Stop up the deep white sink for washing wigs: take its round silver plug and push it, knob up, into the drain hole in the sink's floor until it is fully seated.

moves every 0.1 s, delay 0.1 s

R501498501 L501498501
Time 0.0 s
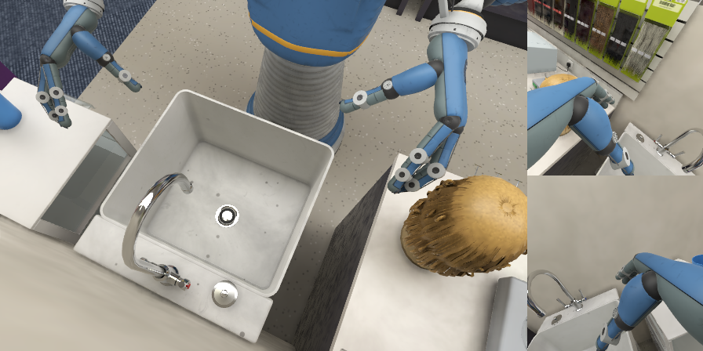C568 R398667371545560433421492440154t526483696i537667699m507668700r478668694e372574526 L552636325427561468458498591153t526517696i537333699m507332700r478331694e693586406

Li499500500m500503500
Li496500500m500531498r500517502
Li493500499m501569477r500566490
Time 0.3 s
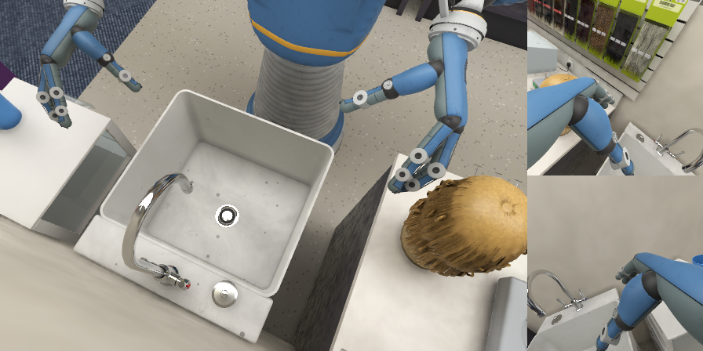C568 R398667371545560433421492440154t526483696i537667699m507668700r478668694e372574525 L552635325427561468458498591153t526517696i537333698m507333700r478331694e693586406

L500499502i492500499m503583440r502592454
Li494499499m503557434r504574417
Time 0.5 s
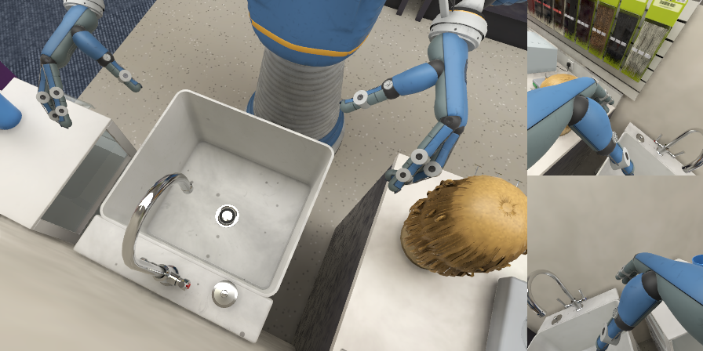C568 R398667371545560433421492440154t526483696i537667699m507668700r478668694e373574525 L552636325427561468458498591138t526517696i533334698m507373693r478362694e693586406

Lm502522456r504532430
Li499500500m501505484
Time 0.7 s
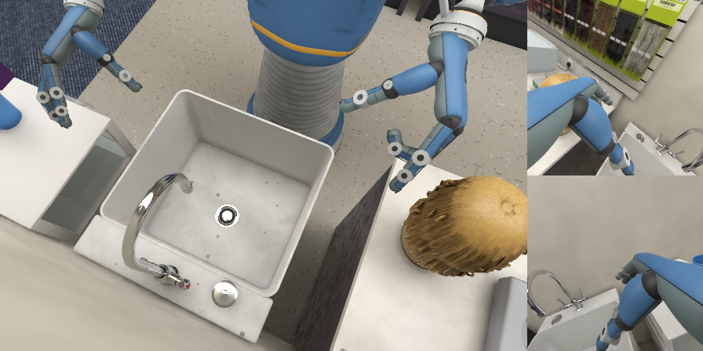C568 R398667371545560433421492440154t526483696i537667699m507668700r478668694e373574525 L552636326427561469459497591113t526517696i528333697m510425642r480430642e693586406

Lm501502490r500500491
Lt500499500i500501500m500501493
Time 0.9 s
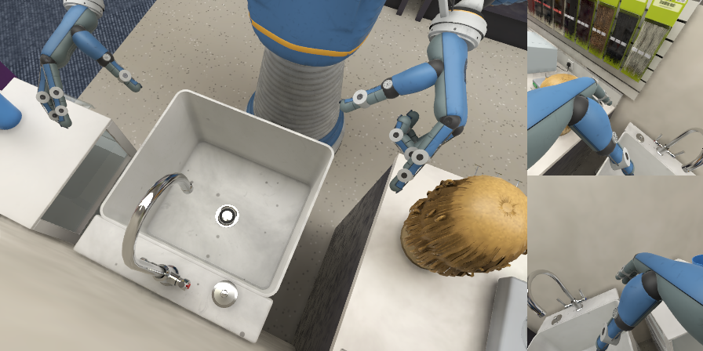C568 R398667371545560433421492440154t526483696i537667699m507668700r478668694e373574525 L552636326427561468458498591111t527518696i527332697m510429627r482436609e693586406

L497503496500501499500t500491502i500509503
L490511488500502498500t500485502i500513502
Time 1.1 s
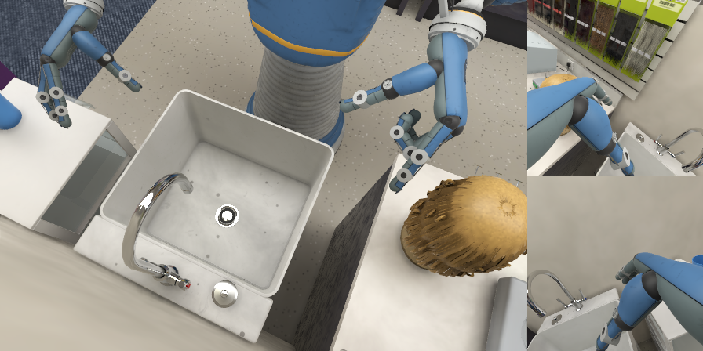C568 R398667371545560433421492440154t526483696i537667699m507668700r478668694e373574525 L552636326427561468458498591110t527518696i527333698m511430621r482436607e693586406

L481522478500504497500t500487501i500517501
R500499501 L473531469500506496500i500511499
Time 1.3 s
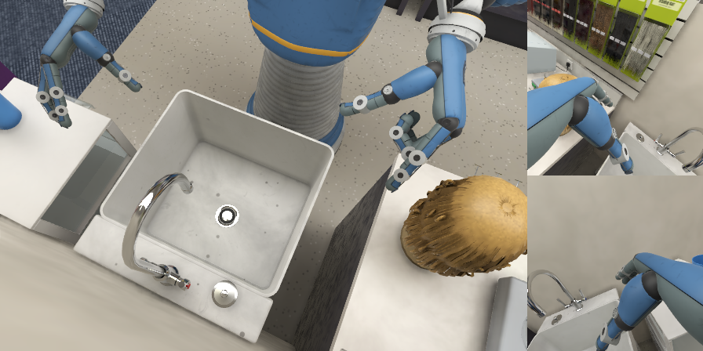C568 R398667371544560433421492440154t526483696i537667699m507668700r478668694e373574525 L551637325428562469459498591098t526510698i527342700m510430620r482436607e691585405

L467537464501507496500t500497500i499511500
L466540461501507495500i500514500
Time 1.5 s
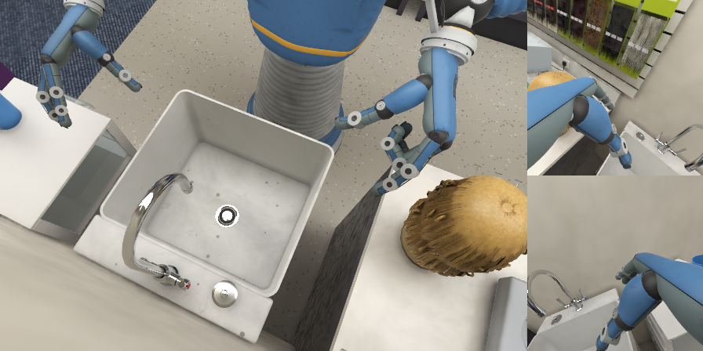C568 R398667371544560433421492440154t526483696i537667699m507668700r478668694e373574525 L547641320428563471462498592085t526502700i527352699m510430620r481436607e687582401

L465540460500507495500t500496498i500514500
L466540460500507495500t500490500i500512500e445493460
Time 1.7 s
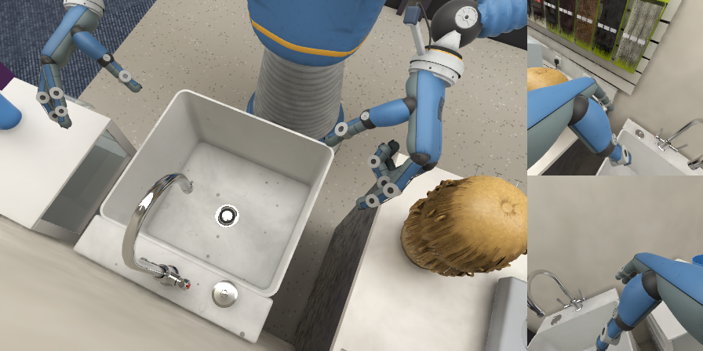C568 R398667370544560433421492440154t526483696i537667699m507668700r478668694e373574525 L542648314428565475466498594080t527501698i526360700m510430620r481436607e680578396

L465540461500507495500t500488500i500513500e444498461
L465540460500506495500t500488500i500512500e443504461
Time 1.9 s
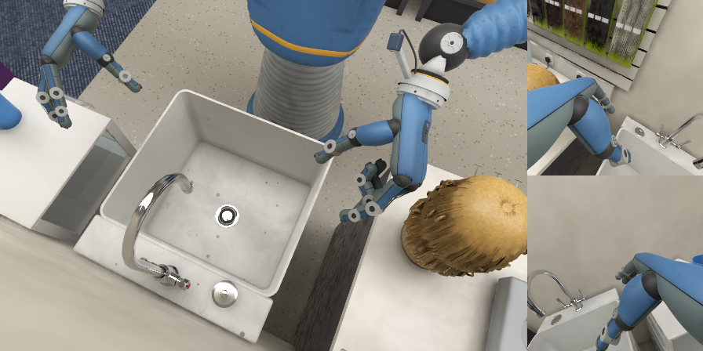C568 R398667370544560433421492440154t526483696i537667699m507668700r478668694e373574525 L536655307430568479470499595071t527496698i527369700m510430620r482436607e672576390

L465539460499506495500t500489500i500512500e441506463
L465539460499506495500t500489500i501511500e441508465
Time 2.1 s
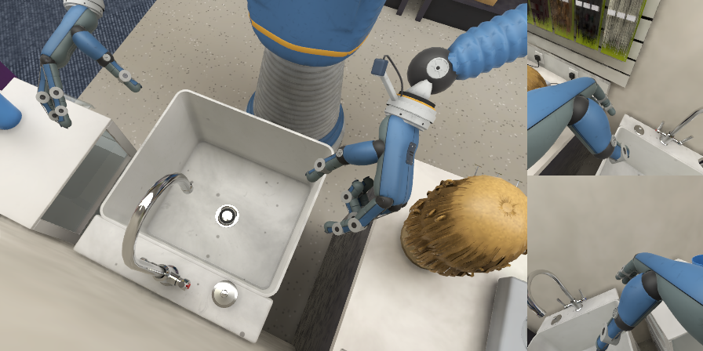C568 R398667371544560433421492440154t526483696i537667699m507668700r478668694e373574525 L531662301431570483474499597058t527488698i527377700m510430620r481436607e664576385

L465540460499506495500t500489500i501511500
L465540460499506495500t500489500i501512500
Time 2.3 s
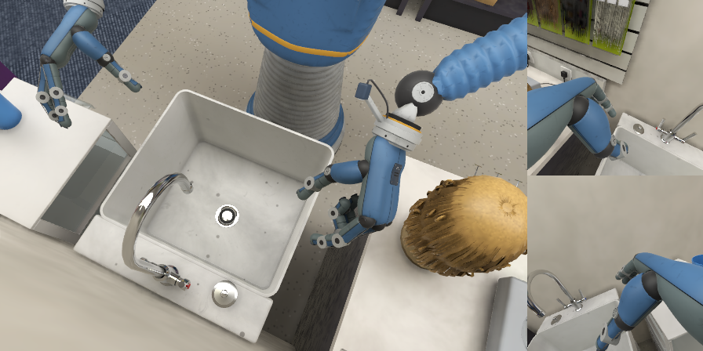C568 R398667371544560433421492440154t526483696i537667699m507668700r478668694e373574526 L525668295432572486478499598048t527481698i527384700m510431619r481436607e655576379

L464540460499506495500t500489500i501510500
L464540460499506495500t500488500i500505500
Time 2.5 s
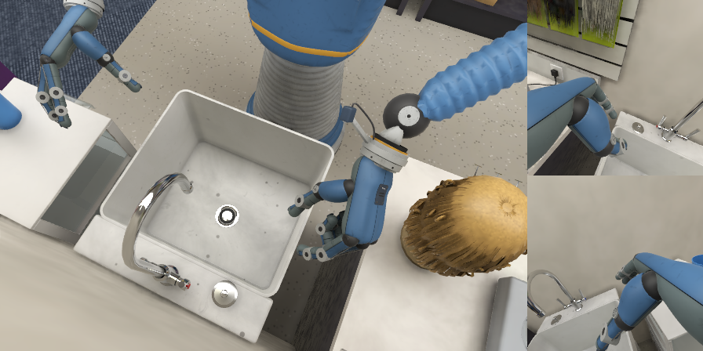C568 R398667371544560433421492440154t526483696i537667699m507668700r478668694e373574526 L519675288434574489483499598037t527474698i528391700m510431619r481436607e646577375

L464540459499506495500t500486500i500503500
L465540459499505495500t500486500
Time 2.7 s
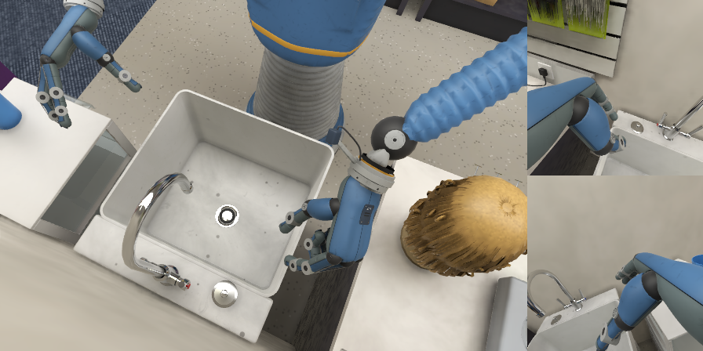C568 R398667371544560433421492440154t526483696i537667699m507668700r478668694e373574526 L514682282435576493487499599028t527467698i529396700m510431619r481436607e636578371

L465540459498505494500t500497499i500504499r500500499
L465540460498505494500t500491497i501512497m500499496r500499496e411527487
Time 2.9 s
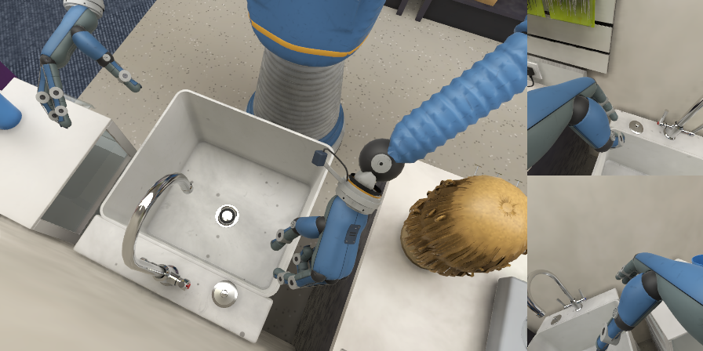C568 R398667371544560433421492440154t526483696i537667699m507668700r478668694e373574526 L508689276437578496491498600018t527458698i529397700m510431619r481436607e625580368

L467535463498505495500t500498500i500501500m500499500r500500499e410527493
L472529469498503496500t500491499i501505499m500500498r500500498
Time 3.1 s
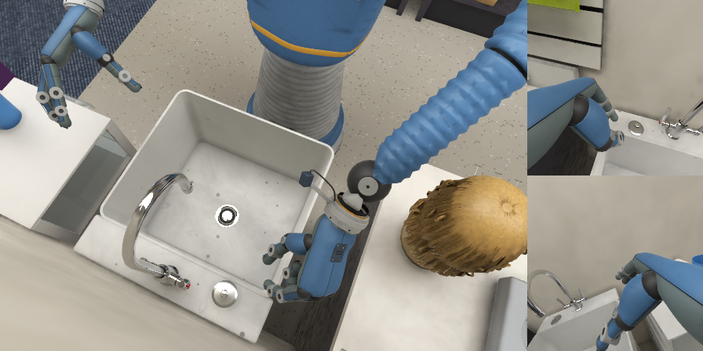C568 R398667371544560433421492440154t526483696i537667699m507668700r478668694e373574526 L503696269439580499496498600013t527455697i529402699m510430618r481435605e611583365

L479517478497502497500t501486497i502511497m500500495r500500495
L487506487t500502501i500497501m500500502r500500502
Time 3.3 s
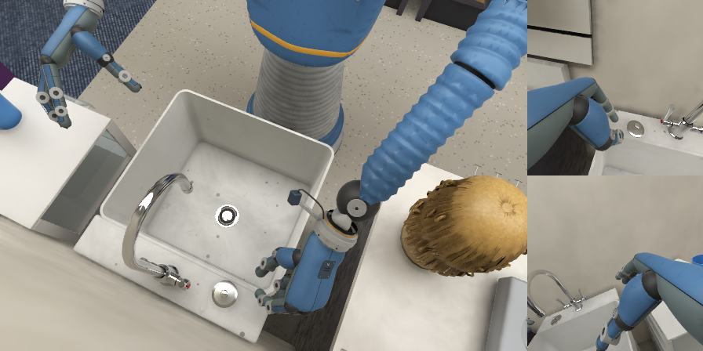C568 R398667371544560433421492440154t526483696i537667699m507668700r478668694e373574526 L498702264441581502499497600009t527451697i529403699m510430618r482435605e598585365

L494499494t499507502i498490502m500499504
hold
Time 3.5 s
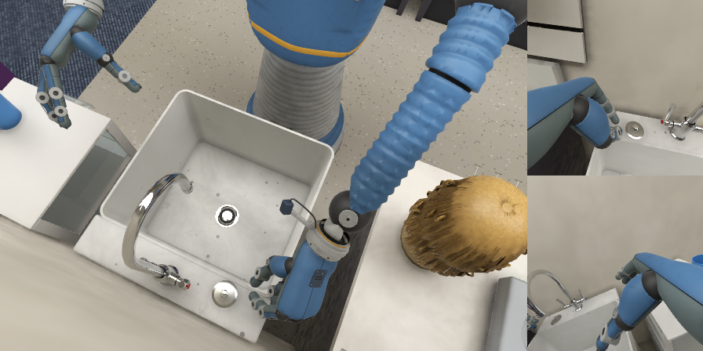C568 R398667371544560433421492440154t526483696i537667699m507668700r478668694e373574526 L495705261442582502501498600000t527444696i531409697m510430615r482435602e589587366

Li499496501m500500501
hold
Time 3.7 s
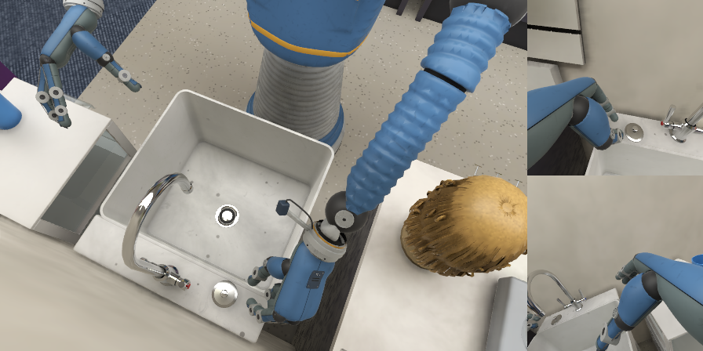C568 R398667371545560433421492440154t526483696i537667699m507668700r478668694e373574526 L494704261443582501500499600012t526452698i529399699m510429619r482435606e589587365

L500501502
L491504502
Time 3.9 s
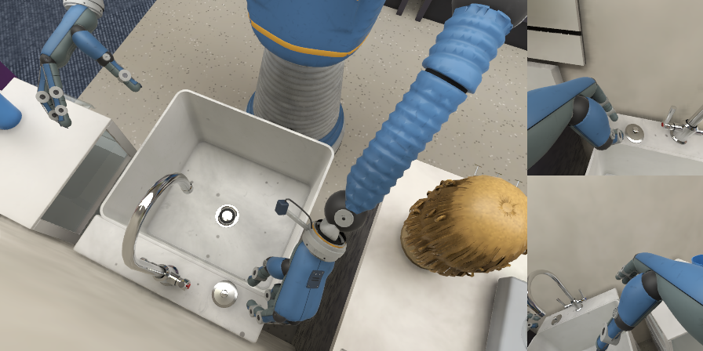C568 R398667371544560433421492440154t526483696i537667699m507668700r478668694e373574526 L494704260443582500500499600013t526453698i529398700m511429620r481435607e589588365

L481508502
L469513501499499500500
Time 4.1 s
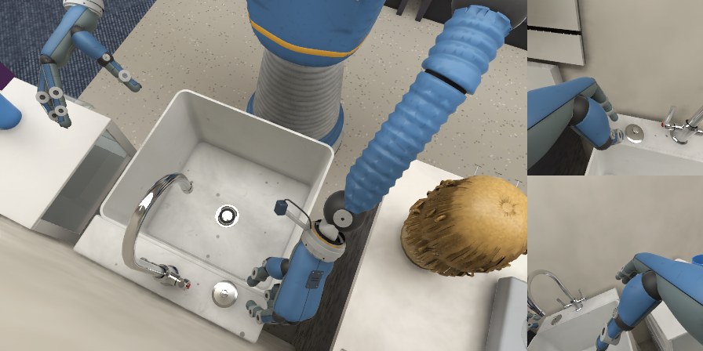C568 R398667371545560433421492440154t526483696i537667699m507668700r478668694e373574526 L494704260443582500499500600013t526453698i529398700m511430620r481435607e589588365

L462517501
R501498501 L462519501
